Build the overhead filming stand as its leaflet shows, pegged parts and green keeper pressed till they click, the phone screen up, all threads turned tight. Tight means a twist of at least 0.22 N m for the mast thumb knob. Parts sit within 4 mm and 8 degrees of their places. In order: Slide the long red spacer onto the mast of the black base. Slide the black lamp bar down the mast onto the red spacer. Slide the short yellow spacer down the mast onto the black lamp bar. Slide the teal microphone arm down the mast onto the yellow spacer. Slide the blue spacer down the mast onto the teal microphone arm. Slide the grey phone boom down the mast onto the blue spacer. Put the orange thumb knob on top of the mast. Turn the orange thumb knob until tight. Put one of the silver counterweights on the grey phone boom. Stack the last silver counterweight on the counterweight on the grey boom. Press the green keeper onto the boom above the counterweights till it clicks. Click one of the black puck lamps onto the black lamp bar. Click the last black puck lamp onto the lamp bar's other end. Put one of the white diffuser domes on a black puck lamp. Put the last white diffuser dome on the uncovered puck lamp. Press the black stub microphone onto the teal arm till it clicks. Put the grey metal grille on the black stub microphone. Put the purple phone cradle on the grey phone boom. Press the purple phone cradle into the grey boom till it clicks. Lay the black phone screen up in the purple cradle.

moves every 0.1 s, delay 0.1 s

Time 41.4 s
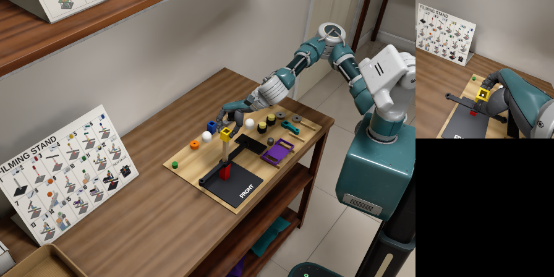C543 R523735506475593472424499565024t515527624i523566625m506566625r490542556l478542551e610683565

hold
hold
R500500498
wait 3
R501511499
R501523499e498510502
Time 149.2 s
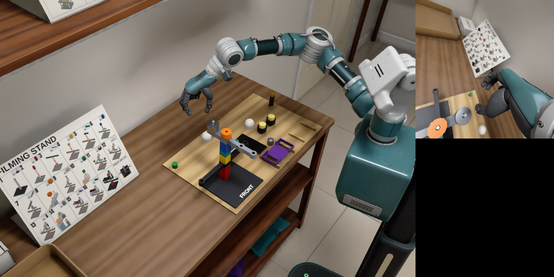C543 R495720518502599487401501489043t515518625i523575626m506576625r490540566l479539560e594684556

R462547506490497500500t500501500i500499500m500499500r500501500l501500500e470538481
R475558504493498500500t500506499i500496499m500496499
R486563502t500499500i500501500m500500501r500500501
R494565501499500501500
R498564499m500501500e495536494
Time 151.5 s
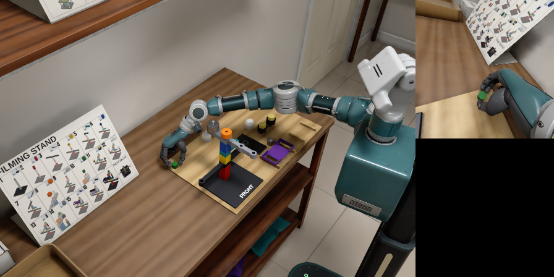C543 R476787521505595470401500485025t515527624i523567625m506566625r490540566l479539560e578725542

Rt500507498i500498499m500497499r500500499l500500499
Rt502517494i499494497m500492496r500500497l500500498
Rt502522492i499490497m499489496l500500497
R501499498t501515495i499492498m499491497r500500497
Rt501515495i499492498r500500497l501500497
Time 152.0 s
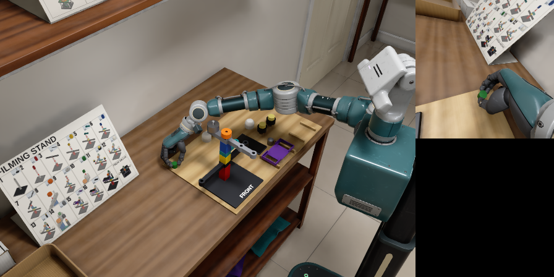C543 R476788521505595470401500485015t516533623i524563624m506563625r490540564l479539558e578726542

Rt501516495m500491497r500500497
Rt501517494i498491497m500490496r500500497l501501498
Rt501518494i498490497r500500497l500500498
Rt501519494m500489496l500500498
R502499499t501519493r500501497l500500498
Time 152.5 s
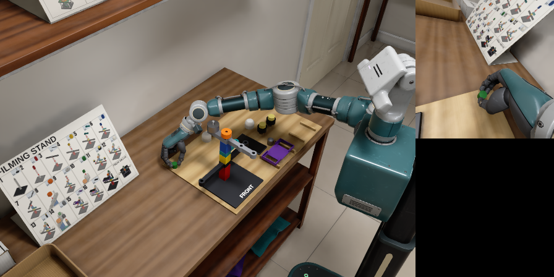C543 R476788521505595470401500485014t516533623i524562625m506562625r490540560l479539554e578726542

Rt501520493l500501498
Ri498490497m499489495
Rt501521492i498489496r499501499l500501499
Rt501522492l500501499
R501493498m500488494r499501499
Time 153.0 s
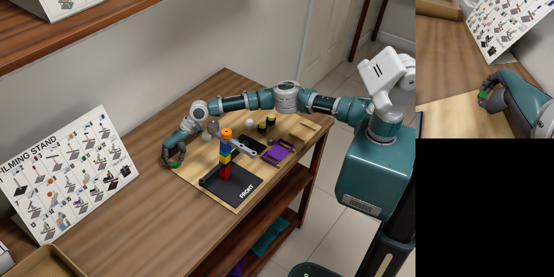C543 R476788521505595470401500485014t515533624i523562625m506562625r490541557l479540552e578726542

R501481499t502523491r500502499l500501499
R501465499i499489496
R500451498t502524490e500472508
R501443498t502525490i498488496m499487494
R503440498
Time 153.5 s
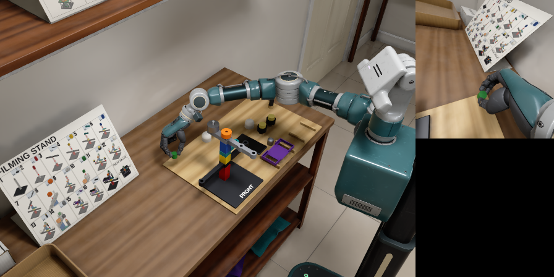C543 R476771521504595470401500485014t515533624i524561625m507562625r490543556l478542551e579718546

R507440498
R511440497
R519443496500501499500e514466512
R528447495500503500500
R538454494500503500500
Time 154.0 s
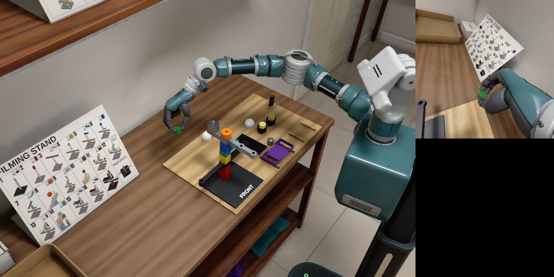C543 R481742520504595470401500485014t515533624i523562625m506562625r490543556l478542551e584701552

R546462492500503500500
R549469492500504499500
R549475492500504499500e539483518
R539486493e531489513
R523500494499501499500
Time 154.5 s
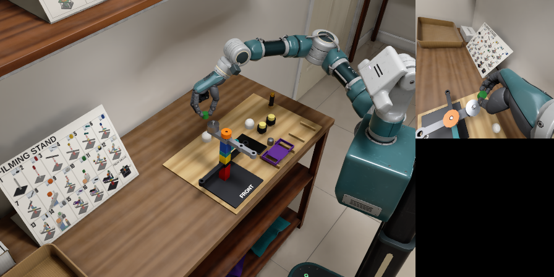C543 R507721517501595470400499493014t515533624i523562625m506562625r490543556l478542551e605688563

R510508497499501499500
R503508498
R501504498
hold
hold
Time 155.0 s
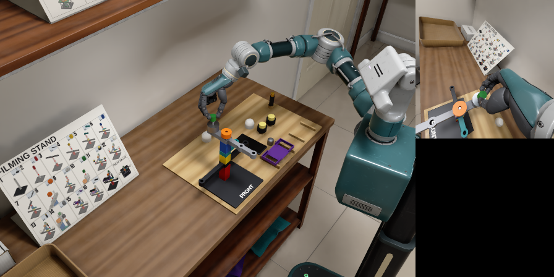C543 R511724516502595469400500494014t515533624i523562625m506562625r490543556l478542551e610688566

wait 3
R501500499503500501500
R501501498506500503500
R501502497507500503500
R501503498505500502500
R501503498
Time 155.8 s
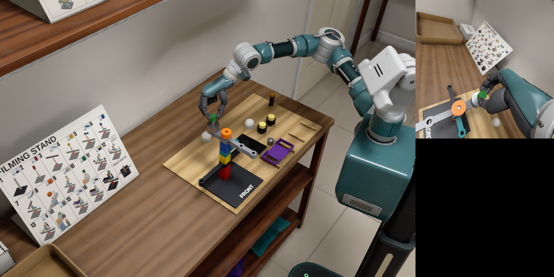C543 R511724516499597476400498494014t515533624i523562625m506562625r490543556l478542551e610687566

R501504499
R501504499
R500504498
R500503498t501524491
hold
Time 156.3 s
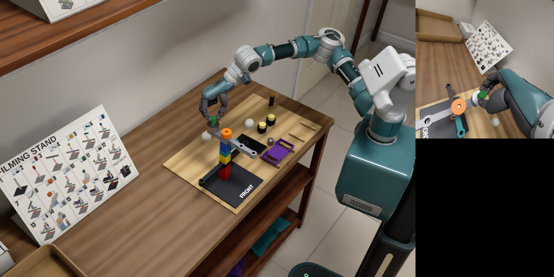C543 R512726516498597477400497494014t515533624i523562625m506562625r490543556l478542551e610688566

hold
hold
R500502499t503536482i497481493m499481490l500500501
R500503499t505543475i497477490m499477487
R501504499t506545473i496475489m499475486
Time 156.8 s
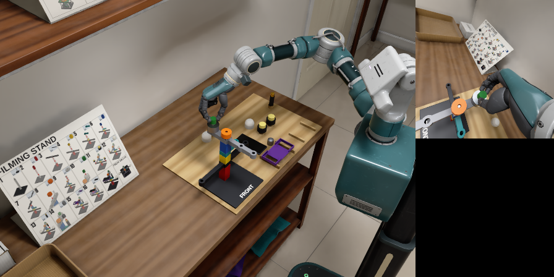C543 R512727516498597477400497494013t515533624i523561625m506561625r490543556l478542551e610688566

R501505499
R500508499i491483492m500473485
R499511499i492482491m500473484l501500500
R499513499i493480490
R499516500
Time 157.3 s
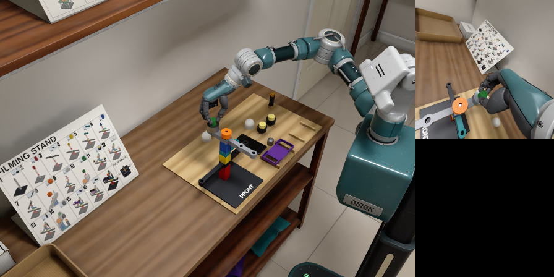C543 R512729516498597477400496494010t513536623i526558625m504562625r490543556l478542551e611689566

R500519499t509543473i492481491m500474486
R501521500t509544473i498475489m500475487
R501520499
R501518499
R501514498
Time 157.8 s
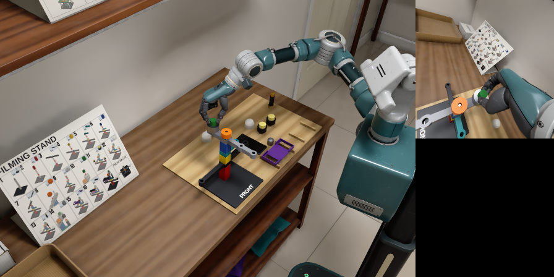C543 R512730516496597477400494494012t517534623i518563625m505560624r490543556l478542551e611690567

R500508498e499497499
R500503498
R500499498
R500498498
hold
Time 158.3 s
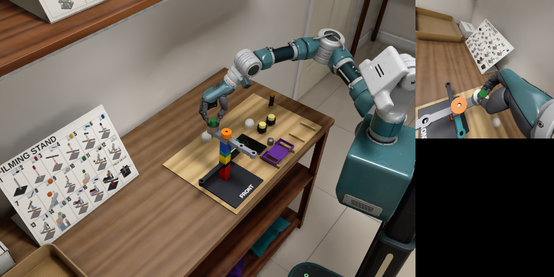C543 R512730516498597478400496494013t518534623i518563625m505560625r490543556l478542551e610689566

hold
Rt502526490i502485495m500488494
Rt500499500i500499500m500499500
Ri499501500m500501500
Rt500499499i499502500m500502500
Rt500500499i499502499m500503500
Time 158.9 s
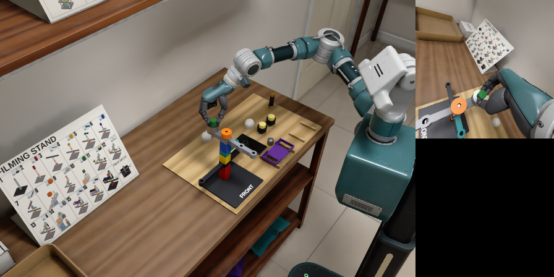C543 R511729516498597478400497494017t518530624i519564626m505560625r490543556l478542551e610689566

Rt500499499i499503499m500504500
Rt498492500i501508500m500510500r500498503l500499501
Rt497490501i502507501r500497504l500498505
Rt498493501i502504500m501506500r500498506l500499504
Ri504500500l500499503
Rt499501500l500500502
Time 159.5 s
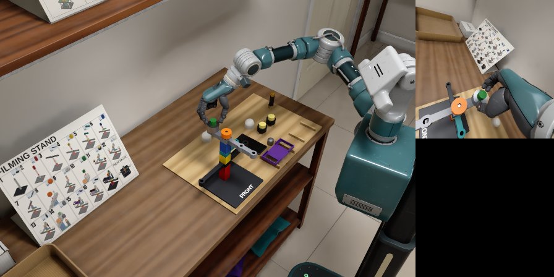C543 R511729516498597478400497494035t516522624i520572626m505571625r490540560l478540555e610689566

Rr500500502
Rr500500502l501500502
Rr500500502
Rr500500502l500500502
R501493504r500500502l500500502
R502482514
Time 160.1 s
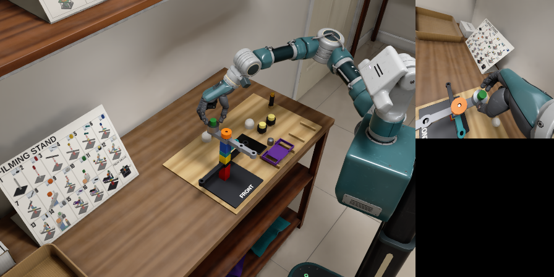C543 R511729516498597477400497494034t515522624i523572626m506571625r490540565l479540558e610689566

R509481527502499500500t500494501i500506500m500507501
R521492539503498500500t500489501i500511500m500511501l501499500
R531509542504498500500t500490500m500510500e537510512
R537528537505499500500e543515512
R538539531505498500500e544520510
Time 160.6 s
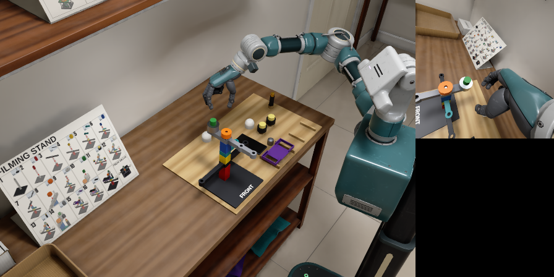C543 R520726533499598481400497492051t515514625i523581626m506580626r490540566l479539559e622690570

R538544529505498500500t500499500e543522507
R538544529505498499500e543520504
R538543529505498499500e542518501
R538543529505498500500e540515498
R538543529505498500500
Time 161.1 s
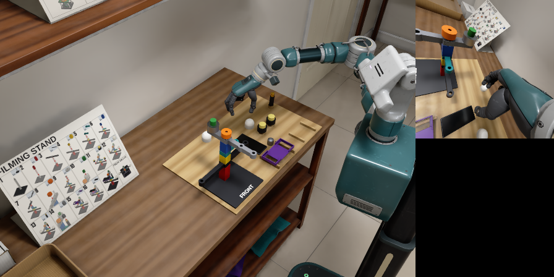C543 R538746549499599489401498489056t515511624i523582626m506582625r490540566l479539559e645700573

R538542529505498500500
R537541528505498499500
R531534523504498499500
R521524516503499500500
R512514509
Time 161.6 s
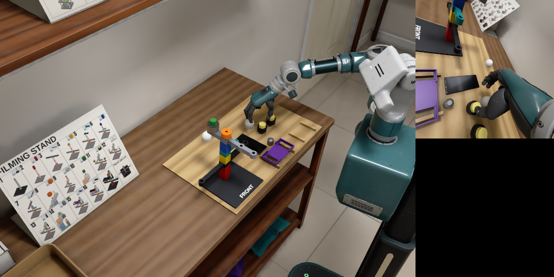C543 R560771567500600499401500484056t515511624i523582626m506582625r490540566l479539559e664706570

R506507504501500500500
R503502501
hold
hold
hold
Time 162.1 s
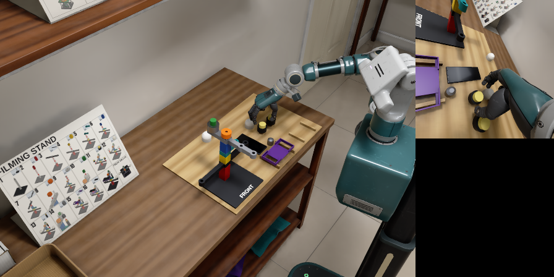C543 R564775570500600500401500484056t515511624i523582626m506582625r490540566l479539559e666707569

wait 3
R500510498501500500500
R500519498t500503500i500498500m500498500
R500522499t500509500i500492500m500492500
R500520499t500512500i500488500m500488500
R500512498t500511500i500488500m500488500
